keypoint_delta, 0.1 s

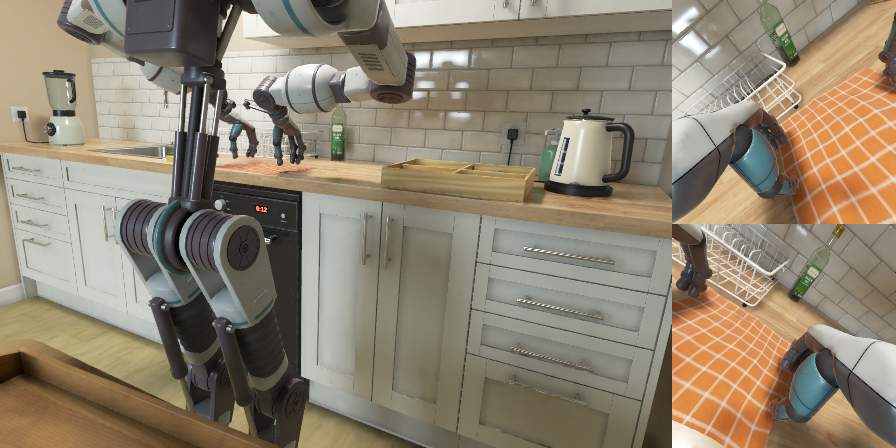R -169 173 1557, 1 100 -1, 55 0 84, 58, tips 21 18 153, 30 97 155, 6 97 155. L -359 172 1716, -1 100 0, -59 0 -81, 58, tips 21 -19 153, 30 -97 154, 5 -97 155. Base. Camera 1128, 1 25 97, 100 -3 0

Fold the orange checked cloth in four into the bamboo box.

R506500508499501499505499505t500500501i500500500m500500500 L502502499497500497502500504t500500500i500500500m500500500 B500500500
